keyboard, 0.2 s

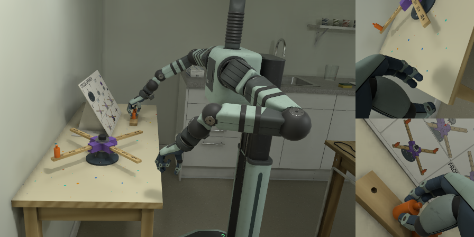R -214 575 1773, -1 100 -1, -100 -1 -10, 14, tips 13 27 104, 20 54 105, 5 53 104, -8 34 53. L 7 503 968, 1 100 -1, 92 -2 -39, 34, tips 12 -16 104, 20 -63 106, 5 -63 105, -8 -34 56. Base. Camera 620, 2 31 95, 100 -7 0

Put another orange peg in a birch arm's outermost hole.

R> d1 r15 s1 x14 index 0 -1 0 ring 0 0 -1
